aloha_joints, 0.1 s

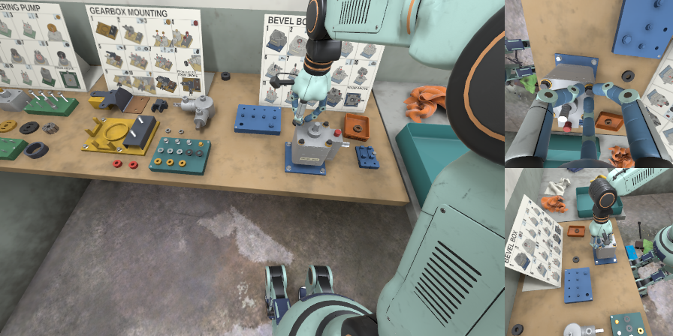R joints -8 13 89 -1 67 38, 476 64 150, 0 0 -100, 87 -49 0, 15, tips 0 -16 147, 14 7 146, -13 7 146. Torso joints 175. Camera 48 210 560, 53 0 -85, 0 -100 0
[-0.137, 0.221, 1.556, -0.026, 1.174, 0.658, 0.11, 0.000, -0.016, 0.147, 0.014, 0.007, 0.146, -0.013, 0.007, 0.146, 0.175]

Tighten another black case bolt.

[-0.139, 0.221, 1.556, -0.031, 1.174, 0.136, 0.11, 0.000, -0.016, 0.147, 0.014, 0.008, 0.146, -0.013, 0.008, 0.146, 0.175]
